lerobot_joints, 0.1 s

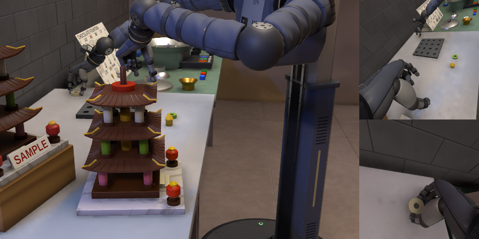R joints 62 71 -94 66 -122 25 -102, 569 -605 15, 22 19 -96, 65 -76 0, 24, tips 16 18 125, 15 70 126, 6 43 67, -10 40 59, -21 40 53. L joints 78 41 -76 105 103 -63 -5, 461 40 227, -26 -11 -96, -35 94 -1, 42, tips 15 -8 124, 15 -86 125, 7 -43 74, -10 -40 66, -22 -39 59. Torso joints 675. Base. Camera 793 1238 540, -32 -89 -34, -94 34 0
{"right_j1.pos": 62.5, "right_j2.pos": 70.7, "right_j3.pos": -93.8, "right_j4.pos": 66.4, "right_j5.pos": -121.7, "right_j6.pos": 25.5, "right_j7.pos": -102.3, "right_grip.pos": 25, "right_thumb_x.pos": 15.7, "right_thumb_y.pos": 17.8, "right_thumb_z.pos": 124.6, "right_index_x.pos": 15.5, "right_index_y.pos": 70.0, "right_index_z.pos": 125.6, "right_middle_x.pos": 6.4, "right_middle_y.pos": 43.4, "right_middle_z.pos": 66.9, "right_ring_x.pos": -9.7, "right_ring_y.pos": 40.0, "right_ring_z.pos": 59.3, "right_little_x.pos": -21.5, "right_little_y.pos": 40.2, "right_little_z.pos": 53.4, "left_j1.pos": 78.2, "left_j2.pos": 40.7, "left_j3.pos": -75.8, "left_j4.pos": 104.5, "left_j5.pos": 102.8, "left_j6.pos": -62.8, "left_j7.pos": -5.4, "left_grip.pos": 43, "left_thumb_x.pos": 15.2, "left_thumb_y.pos": -8.0, "left_thumb_z.pos": 124.2, "left_index_x.pos": 14.8, "left_index_y.pos": -85.6, "left_index_z.pos": 124.9, "left_middle_x.pos": 6.6, "left_middle_y.pos": -43.4, "left_middle_z.pos": 74.0, "left_ring_x.pos": -9.7, "left_ring_y.pos": -40.4, "left_ring_z.pos": 66.1, "left_little_x.pos": -21.6, "left_little_y.pos": -39.3, "left_little_z.pos": 59.1, "t1.pos": 674.7, "forward.pos": 0.0, "left.pos": 0.0, "turn_left.pos": 0.0}

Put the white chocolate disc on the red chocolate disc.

{"right_j1.pos": 62.3, "right_j2.pos": 70.5, "right_j3.pos": -93.8, "right_j4.pos": 66.1, "right_j5.pos": -121.8, "right_j6.pos": 25.3, "right_j7.pos": -102.2, "right_grip.pos": 10, "right_thumb_x.pos": 15.6, "right_thumb_y.pos": 26.5, "right_thumb_z.pos": 123.6, "right_index_x.pos": 16.1, "right_index_y.pos": 63.2, "right_index_z.pos": 124.5, "right_middle_x.pos": 6.4, "right_middle_y.pos": 43.4, "right_middle_z.pos": 65.2, "right_ring_x.pos": -9.9, "right_ring_y.pos": 40.0, "right_ring_z.pos": 59.0, "right_little_x.pos": -21.3, "right_little_y.pos": 40.7, "right_little_z.pos": 52.5, "left_j1.pos": 76.3, "left_j2.pos": 35.8, "left_j3.pos": -78.4, "left_j4.pos": 107.3, "left_j5.pos": 96.3, "left_j6.pos": -59.4, "left_j7.pos": -1.9, "left_grip.pos": 43, "left_thumb_x.pos": 15.0, "left_thumb_y.pos": -7.8, "left_thumb_z.pos": 124.3, "left_index_x.pos": 14.7, "left_index_y.pos": -85.8, "left_index_z.pos": 124.9, "left_middle_x.pos": 6.6, "left_middle_y.pos": -43.5, "left_middle_z.pos": 74.1, "left_ring_x.pos": -9.7, "left_ring_y.pos": -40.4, "left_ring_z.pos": 66.6, "left_little_x.pos": -21.4, "left_little_y.pos": -39.4, "left_little_z.pos": 59.2, "t1.pos": 674.6, "forward.pos": 0.0, "left.pos": 0.0, "turn_left.pos": 0.0}
